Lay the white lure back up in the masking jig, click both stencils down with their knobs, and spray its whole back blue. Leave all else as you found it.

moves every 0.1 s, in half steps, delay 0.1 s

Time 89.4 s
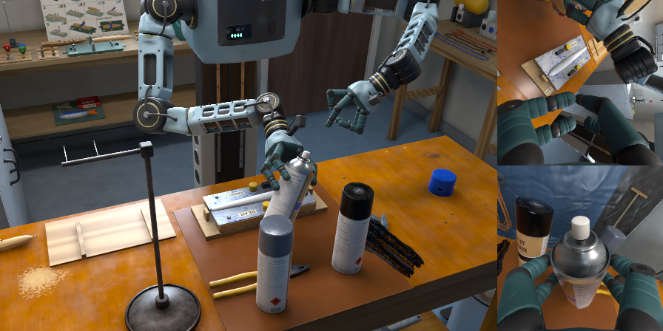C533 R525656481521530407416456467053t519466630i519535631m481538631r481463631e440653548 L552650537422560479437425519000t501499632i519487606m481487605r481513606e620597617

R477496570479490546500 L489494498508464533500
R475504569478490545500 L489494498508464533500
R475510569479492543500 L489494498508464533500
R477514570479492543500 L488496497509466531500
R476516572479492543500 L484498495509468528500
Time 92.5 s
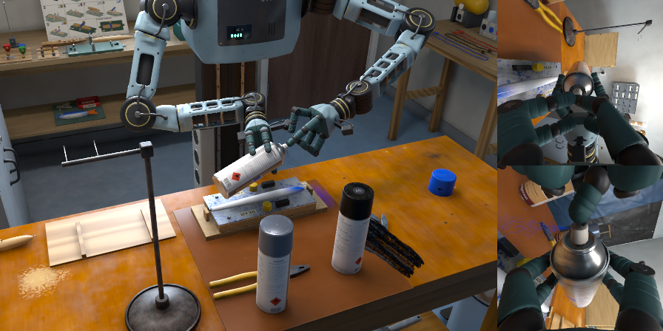C533 R509662510510514402476404484053t519465630i519534631m481537631r481463631e428654553 L525655521419531449471405489000t501496631i519487606m481487605r481513606e615611606

R466490494 L442504480t500508503
R466490494 L442504480t500509503
R466492494 L443504478
R466492494 L443504478t500509504
R466492494 L445504479t500510504
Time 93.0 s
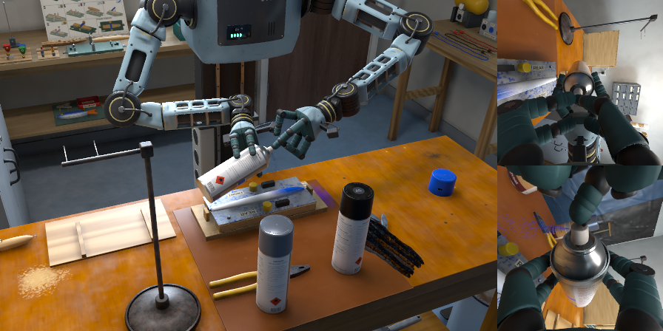C533 R500662506511514402476404484053t519465630i519534631m481537631r481463631e419650551 L516655517419531449471405489000t502497631i519487606m481487605r481513606e612612598

R465492496 L444504481
R467492497 L444504481t500510504
R467492497 L442504480t500510504
R468492495e467474492 L443504478
R468492495 L443504478t500511504
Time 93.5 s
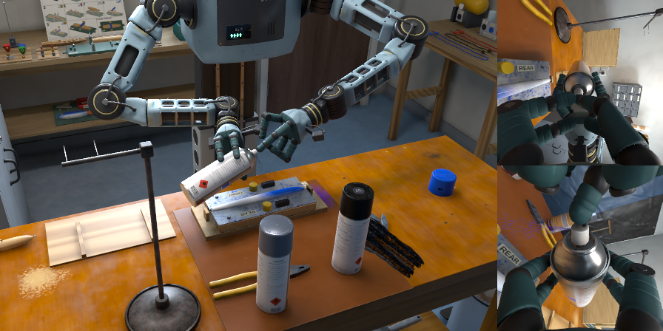C533 R491662502511514402476404484052t519466630i519534631m481537631r481463631e410645551 L507655514419531449471405489000t501498632i519487606m481487605r481513606e607612590

R468492495 L445504479
R468492495 L445502479t500512504
R468490495 L445502479
R468490495 L445502479
R468492495 L445504479t500512504
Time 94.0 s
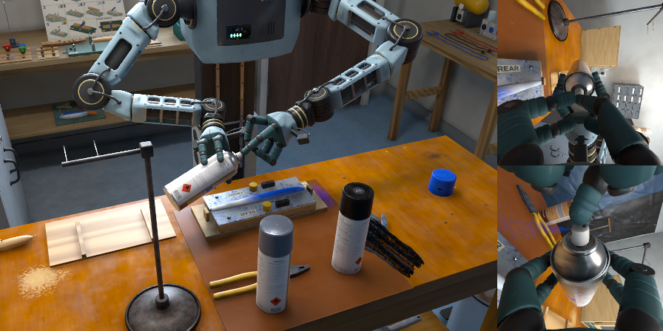C533 R482662498511514402475404484052t519466630i519534631m481537631r481463631e402639550 L498655510419531449471405489000t501499632i519487606m481487605r481513606e601612582

R467492497 L445504479
R469492498 L445502479
R469492498 L445502479
R470492496 L446502477
R470492496 L445502479
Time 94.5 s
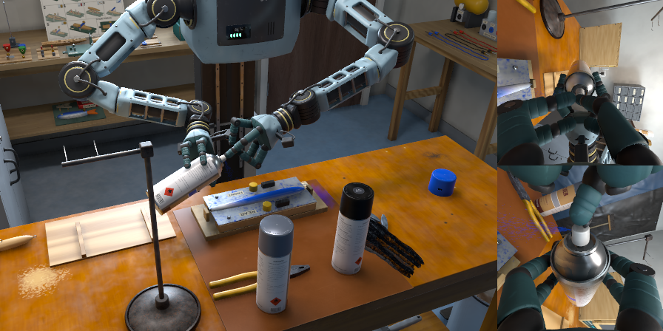C533 R472662494511514402475405484052t519466630i519534631m481537631r481463631e395631550 L489655506419531449471405489000t501500632i519487606m481487605r481513606e594612576

R470492496 L445502479
R470492496 L445502479
R472492497 L445502479
R472492497 L448502478t501511504
R472492497 L448502478
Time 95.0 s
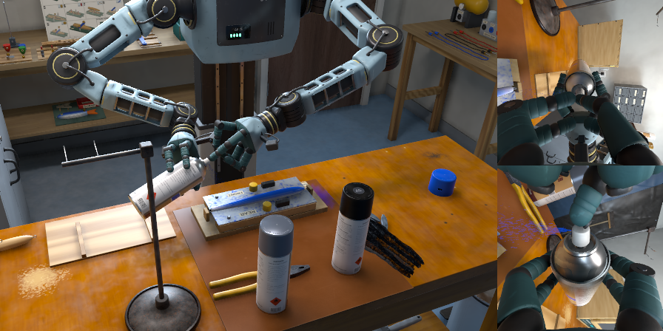C533 R463662491511514402475405484052t519466630i519534631m481537631r481463631e389623551 L480655503419531450471405489000t501499632i519487606m481487605r481513606e586612570

R473492498 L450502479
R478492501 L456502483
R488492504 L464502486t501511503
R498492511
hold
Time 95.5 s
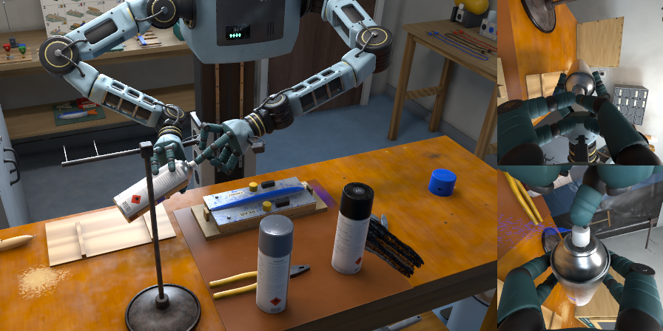C533 R456662488511514402475405484052t519466630i519534631m481537631r481463631e385616551 L473655500419531450471405489000t501500632i519487606m481487605r481513606e579612566

hold
Lt501509504
L489502496
hold
R514492515 L492502498t501510504
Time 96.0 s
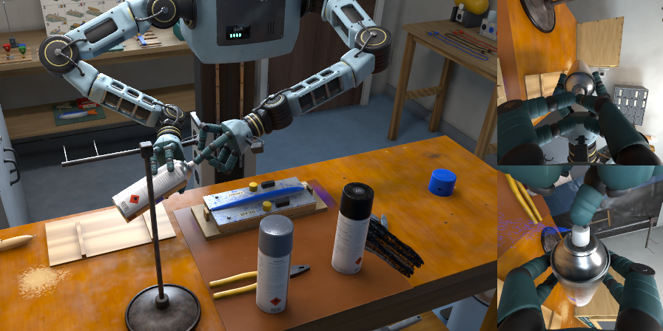C533 R456662488510514402475405484052t519466630i519534631m481537631r481463631e385615551 L473655499419531449471405489000t501500632i519487606m481487605r481513606e578612566

R520492517 L497502501
R529492522 L507502504
R540492526 L516502508
R548492529 L524502510
R552492531e521536492 L528502512
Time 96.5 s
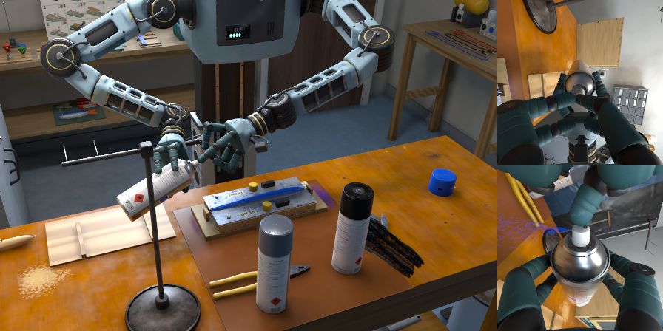C533 R459662489510514402475405484052t519466630i519534631m481537631r481463631e386618551 L476655501419531449471405489000t501500632i519487606m481487605r481513606e581612567

R553492532 L531504511
R553492532 L532504512
R553494532 L531504514
R553492532 L530502513
R553492532 L530502513
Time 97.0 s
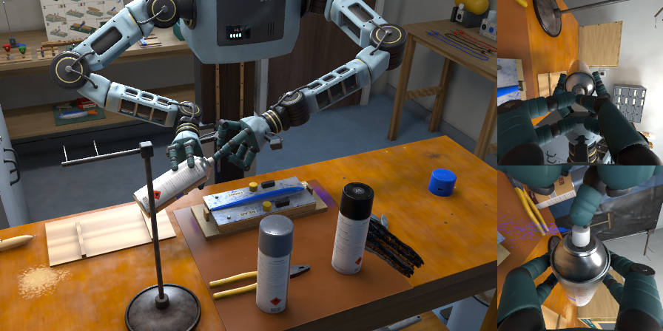C533 R467662492510514402475405484052t519466630i519534631m481537631r481463631e391625550 L484655504419531449471405489000t501500632i519487606m481487605r481513606e588612571

R554492530 L531502514
R555492533 L532502512
R555492533 L532502512
R553492532 L531502514
R553492532 L530504513
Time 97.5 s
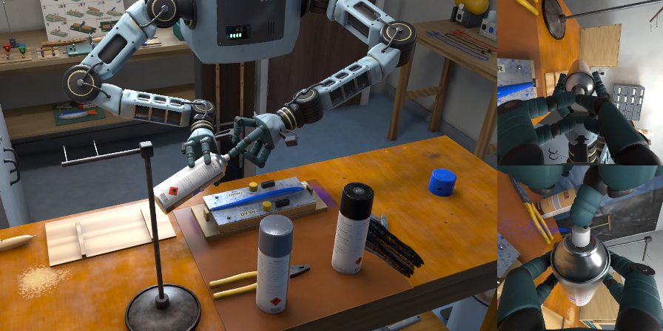C533 R476662496510514402475405484052t519466630i519534631m481537631r481463631e397633550 L493655508419531449471405489000t501500632i519487606m481487605r481513606e596612577

R553494532 L530504513
R553494532 L530504513
R553492532 L530502513
R553492532e543532498 L530502513
R553492532 L530502513
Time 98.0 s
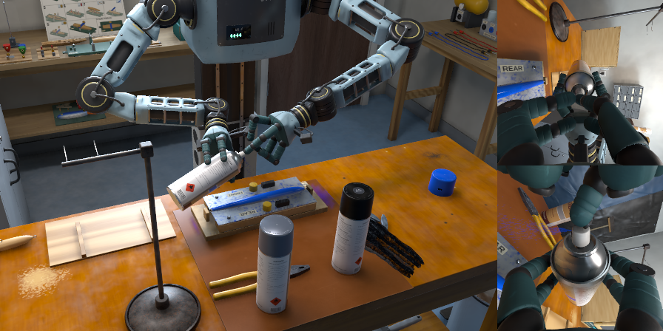C533 R485662500510514402475405484052t519466630i519534631m481537631r481463631e404641551 L502655511420531449471405489000t501500632i519487606m481487605r481513606e602612584

R553492532 L530504513
R553494532 L530504513
R553494532 L530504513
R553492532 L530502513
R550492532 L530502513
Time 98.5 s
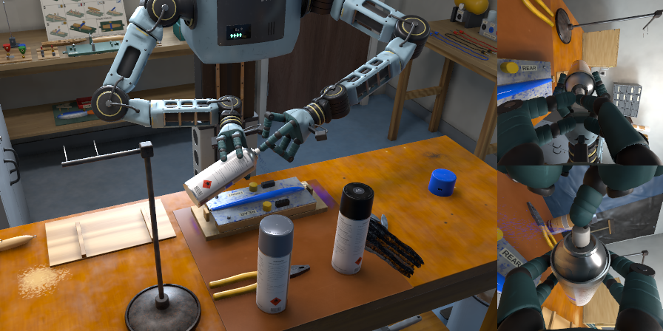C533 R494662503510514401475405484052t519466630i519534631m481537631r481463631e412646551 L511655515420531449471405489000t501500632i519487606m481487605r481513606e608612591

R550492532 L528502512e514494520
R550494532 L528504512e512494519
R552494531 L528504512e511496521
R552492531 L528502512e510500522
R552492531 L528502512e511500525
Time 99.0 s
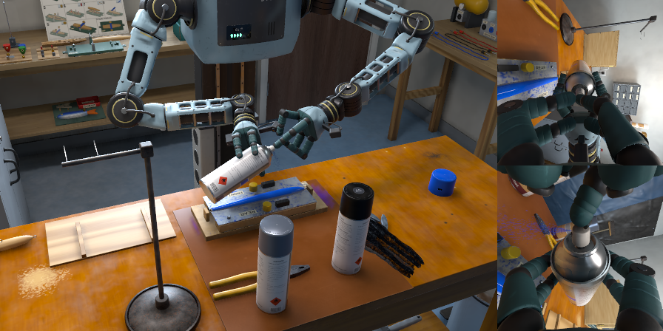C533 R503662507510514401475405484052t519466630i519534631m481537631r481463631e421651552 L520655519420531449471405489000t501500632i519487606m481487605r481513606e612611599

R550492532 L528502515e509500524
R550494532 L527502514e509500524
R547494530 L523504512e507502520
R540492526 L522502511t502510504e506500517
R531492523 L519498511e506498517
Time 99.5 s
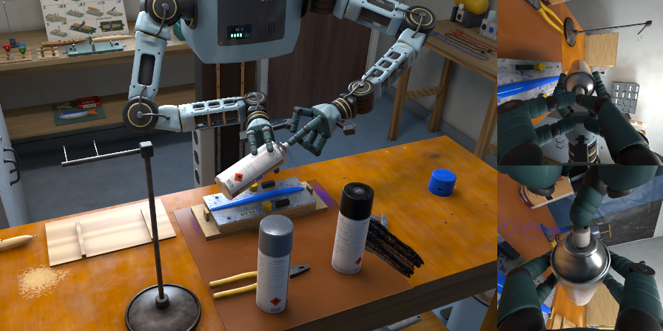C533 R512662510510514401475405484052t519466630i519534631m481537631r481463631e430655553 L528655522420531449471405489000t501500632i519487606m481487605r481513606e616610607

L521494515e507494520
L525488520e509490528
L527486521t502508503e509488531
L524486519e509490528
L519490516t499494498
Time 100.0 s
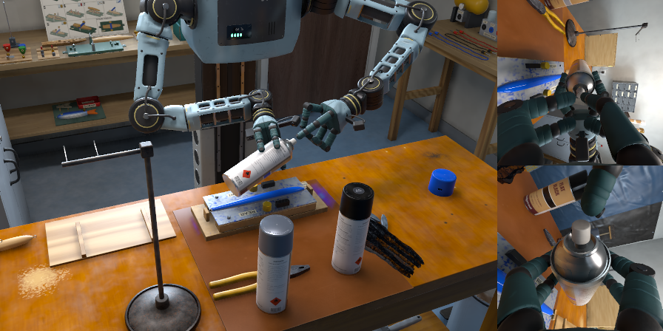C533 R515661513511514402475405484052t519466630i519534631m481537631r481463631e433655554 L534653526419531449471405489006t503509636i519487606m481487605r481513606e618609613

Lt498491497
hold
Lt499496498
Lt500498499
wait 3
L509492508
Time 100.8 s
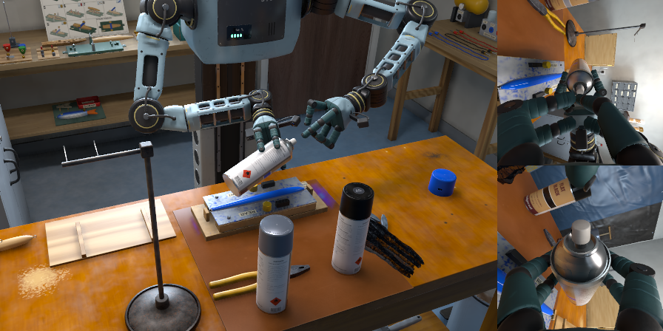C533 R515661513512514402475405484052t519466630i519534631m481537631r481463631e433656554 L536653527419531449471405489000t501500632i519487606m481487605r481513606e618608616

R498498499 L524484519
R502496492501502494500 L549470534
R506492482505504487500 L569460548
R511488467511506478500e513494489 L583452556
R514484453516508470500e517494487 L586450559
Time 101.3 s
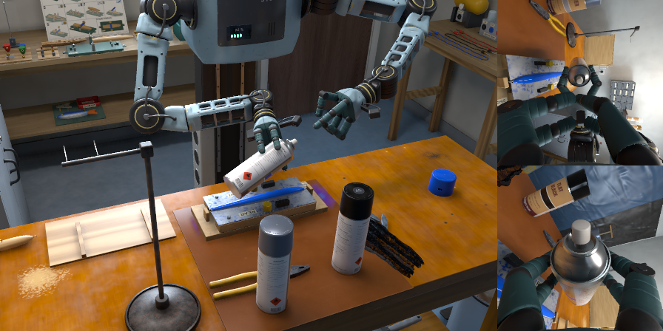C533 R516661510511515402470406482052t519466630i519534631m481537631r481463631e434656554 L545648533420531449471405488000t501500632i519487606m481487605r481513606e620604624

R516480442517508464500e521494485 L572456550
R518480439519510460500e522496487 L553468536
R516478438519510460500e523496488 L529482522
R517478436519510460500e525496489
R517480436519510460500e526496488
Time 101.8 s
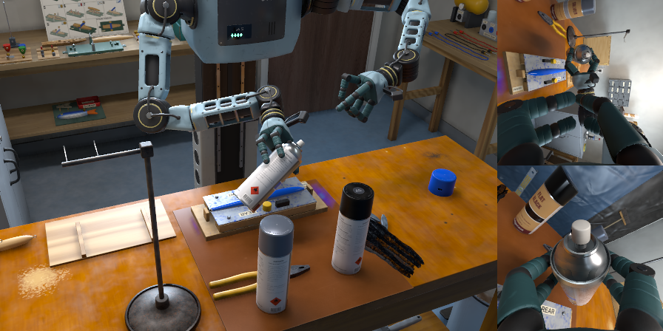C533 R520657498510526404445421473052t519466630i519534631m481537631r481463631e438655551 L558641541420531449471405489000t501500632i519487606m481487605r481513606e619598639

R519482437517510459500e528496489
R518488439517510459500e527494490
R520494440519510460500e528494491
R519502441519510460500e527494493 L496498502
R519508441520510458500e527496493
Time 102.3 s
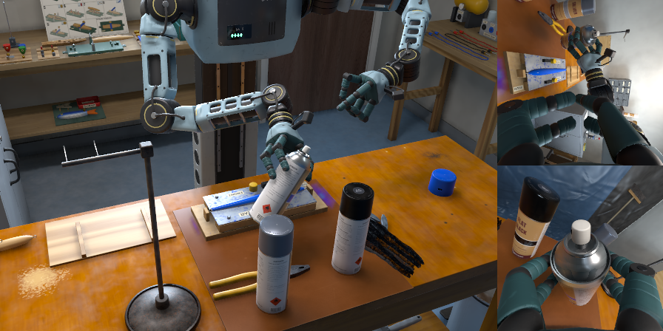C533 R524656484511536407423445469052t519466630i519534631m481537631r481463631e444654549 L559641541419531449471405489000t501500632i519487606m481487605r481513606e619598640

R519510441520510458500
R520512440518510457500
R520512440517510459500
R518514439518508462500
R518514439515508467500
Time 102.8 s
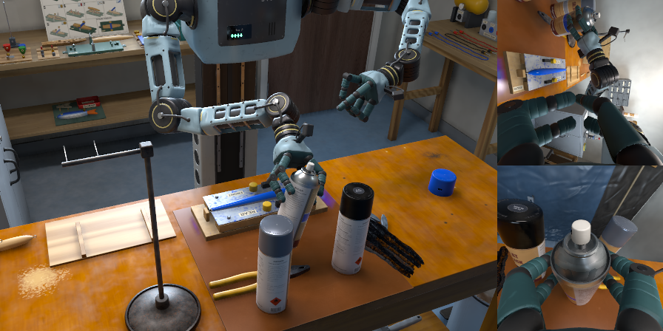C533 R529659471516544412408475470052t519466630i519534631m481537631r481463631e450653548 L559641541419531449471405489000t501500632i519487606m481487605r481513606e619598640

R517516436512506472500e527480479
R518518434510504480500
R516518430506502485500
R516520430504502489500
R515522432503502490500
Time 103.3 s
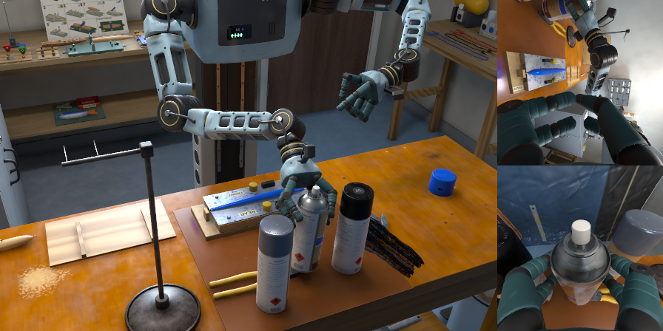C533 R534663456521548415404493472052t519466630i519534631m481537631r481463631e457649544 L559641541419531449471405489000t501500632i519487606m481487605r481513606e619598640

R513526443
R509528454502500497500
R507524469
R502516480
R500508493
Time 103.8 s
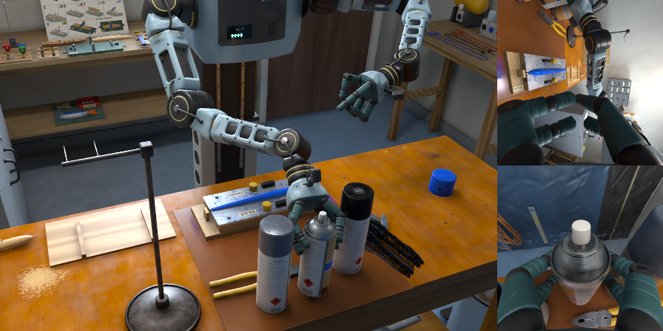C533 R537669445522549416404497473052t519466630i519534631m481537631r481463631e464643540 L559641541419531449471405489000t501500632i519487606m481487605r481513606e619598640

R498502499
hold
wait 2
R496500502501500498500
R496502502
R496504502
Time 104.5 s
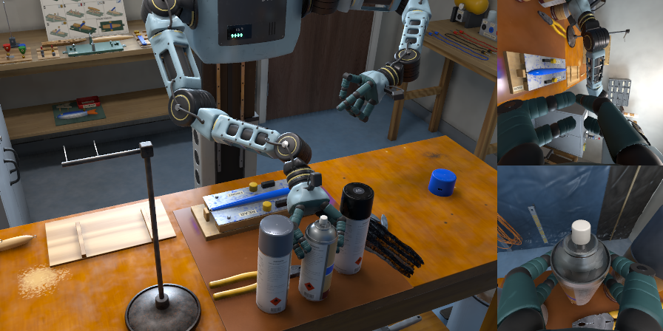C533 R537670444522549416404498473052t519466630i519534631m481537631r481463631e465642539 L559641541419531449471405489000t501500632i519487606m481487605r481513606e619598640

R496506502501500498500
R496506502
R496506502
R496504502
hold
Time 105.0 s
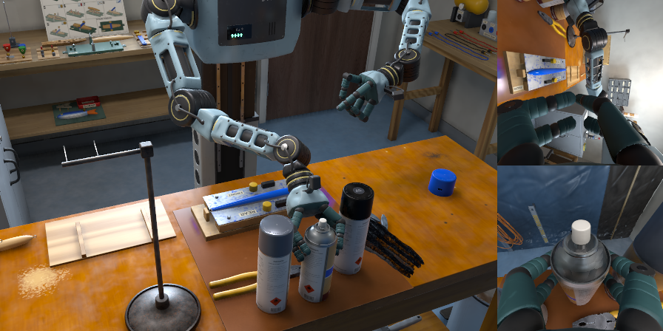C533 R537672444523550416404498473052t519466630i519534631m481537631r481463631e465642539 L559641541419531449471405489000t501500632i519487606m481487605r481513606e619598640

hold
R497498501
hold
R496498500
hold
hold
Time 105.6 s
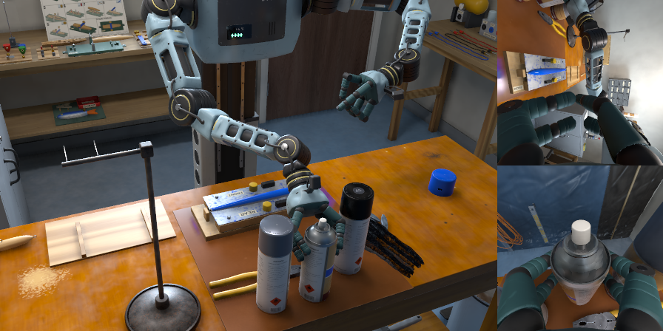C533 R537672444523550416404498473052t519466630i519534631m481537631r481463631e465642539 L559641541419531449471405489000t501500632i519487606m481487605r481513606e619598639

hold
Rt499524493i500461486m500459486r500540487
Rt500509499i500486498m500485498r500514498
Rt500499500i500501500m500501500r500499500
Rt500497500i500503500m500503500r500497500
Rt500496500i500505500m500505500r500495500
Rt500490501i500510500m500509500r500491500
Rt499490501
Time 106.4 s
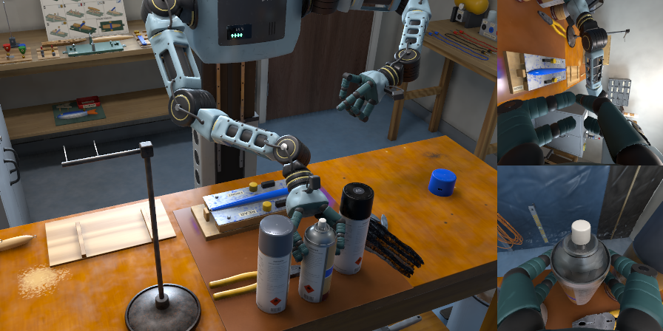C533 R537672444523550416404498473060t519462630i519539631m481541631r481459631e465642539 L559641541419531449471405489000t501500632i519487606m481487605r481513606e619598640

Rt499494501i500506500m500503500r500497500
Ri500501500r500501500
Rt500501500m500498500
R496498502
R495494509
R490488520
R487478537
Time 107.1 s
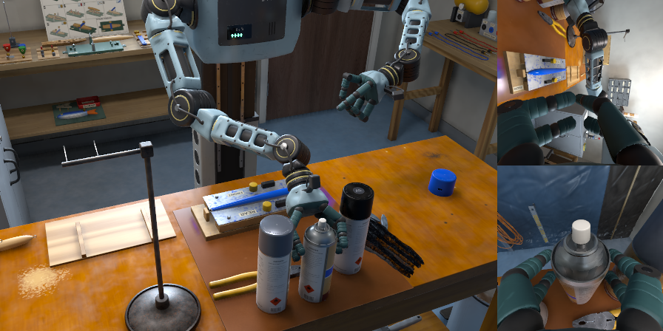C533 R537672445523550416404499473074t519455631i519545631m481545631r481455631e464643540 L559641541419531449471405489000t501500632i519487606m481487605r481513606e619598640

R484470551
R476462563
R469458568
R457452572e450532529
R444448571e441530528
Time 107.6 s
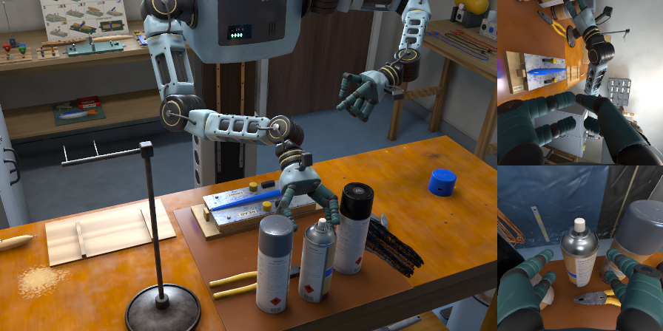C533 R533665457523550416404499473074t519455631i519545631m481545631r481455631e458649545 L559641541419531450471405489000t501500632i519487606m481487605r481513606e619598640

R433448569e435526527
R427450564e437522528
R437460551e450516521
R452470537e463510515
R473484521
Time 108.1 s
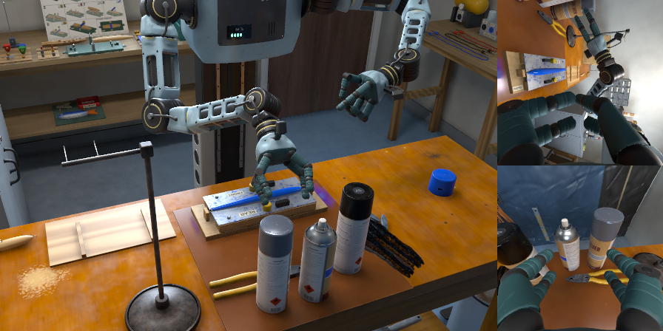C533 R520655470523549416404499472074t519455631i519545631m481545631r481455631e445654551 L558641541419531450471405489000t501500632i519487606m481487605r481513606e619598639

hold
R495498504
hold
hold
hold
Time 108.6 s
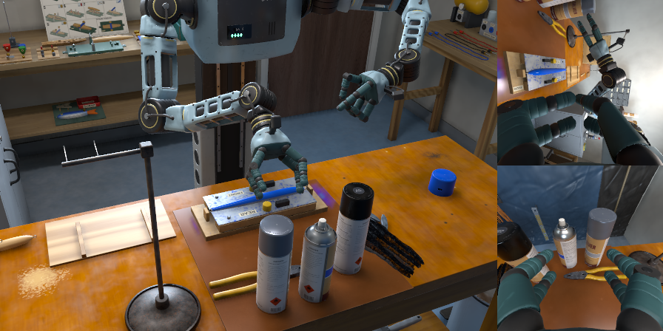C533 R518653472523550416404498473074t519455631i519545631m481545631r481455631e443655552 L559641541419531449471405489000t501500632i519487606m481487605r481513606e619598639

hold
hold
hold
hold
hold
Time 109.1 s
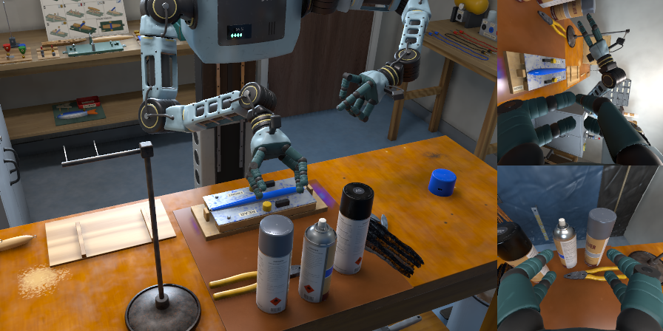C533 R518653472523550416404498473074t519455631i519545631m481545631r481455631e443655552 L559641541419531449471405489000t501500632i519487606m481487605r481513606e619598640

hold
hold
hold
hold
hold
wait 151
done
